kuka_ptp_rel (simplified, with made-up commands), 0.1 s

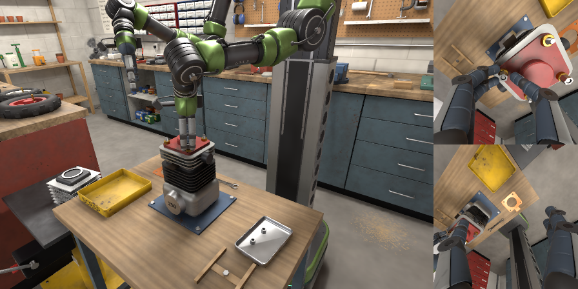R joints 23 15 107 41 -106 121, 536 -335 384, 0 0 -100, -59 -81 0, 126, tips 0 -75 146, 12 74 147, -12 74 147. L joints -22 34 55 38 -101 70, 584 -58 253, 3 -3 -100, -70 -71 0, 17, tips 0 16 145, 12 -18 147, -12 -18 146. Torso joints 829. Base. Camera 1027 395 549, -71 -56 -44, -61 79 -4

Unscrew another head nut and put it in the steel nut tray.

R: PTP_REL {A1 -0.01, A2 0.04, A3 -0.09, A4 -0.01, A5 0.03, A6 -0.02}
L: PTP_REL {A1 0.00, A2 0.08, A3 -0.18, A4 -0.01, A5 0.06, A6 -0.05}
L: GRIP(20.4)
